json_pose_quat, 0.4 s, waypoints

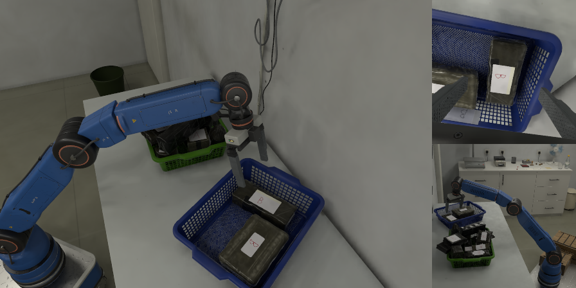R 627 -910 168, -8 -28 -96, 97 -25 -1, 128. Camera -31 -1056 886, 68 28 -67, 38 -93 -1
{"arm": {"position": [0.627, -0.910, 0.168], "rotation": [0.088, 0.781, 0.606, -0.121], "gripper": 0.128}}

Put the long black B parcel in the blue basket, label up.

{"arm": {"position": [0.630, -0.901, 0.188]}}
